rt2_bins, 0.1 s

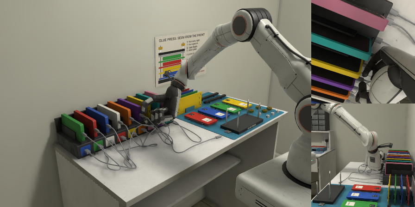R 731 163 93, 9 98 -19, -11 -17 -98, 5, tips 23 47 154, 25 86 156, 9 62 95, -14 59 83, -31 57 75. Base. Camera -288 748 572, 79 -51 -34, -55 -84 -2

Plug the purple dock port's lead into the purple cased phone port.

0 127 123 129 122 127 130 241 128 128 128 128 128 128 128 129 129 128 128 128 128 129 127 128 128 128
